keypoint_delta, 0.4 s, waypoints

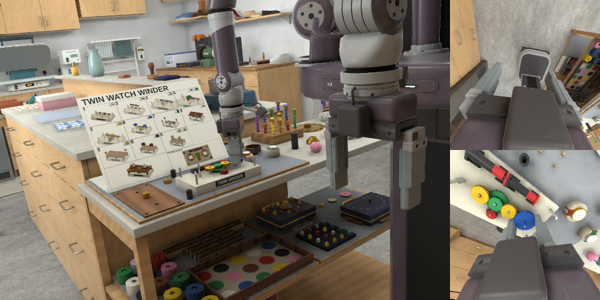R -1 336 1143, 0 100 0, 17 0 98, 41. L 170 205 498, 0 100 0, -60 0 80, 94. Base. Camera 401, -3 26 96, 99 10 0

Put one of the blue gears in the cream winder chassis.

R500503500506500538492500460 L501500500499500500499500500 B500500500
